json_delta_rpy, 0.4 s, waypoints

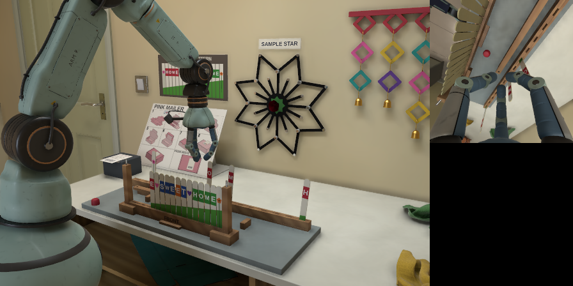R 433 -41 204, 0 -3 -100, 99 14 0, 19, tips 0 -18 146, 15 9 147, -15 9 147. Base. Camera -364 -849 522, 71 66 -24, 68 -73 -2

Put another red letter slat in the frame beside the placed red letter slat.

{"arm": {"position": {"x": 74.8, "y": -53.2, "z": -15.4}, "rotation": {"roll": 0.9, "pitch": 0.1, "yaw": 0.2}, "thumb": {"thumb_x": 0.0, "thumb_y": -0.5, "thumb_z": 0.1}, "index": {"index_x": -0.2, "index_y": 0.0, "index_z": 0.0}, "middle": {"middle_x": -0.2, "middle_y": 0.4, "middle_z": -0.2}}, "base": {"forward": -0.1, "left": -0.2, "turn_left": 0.0}}
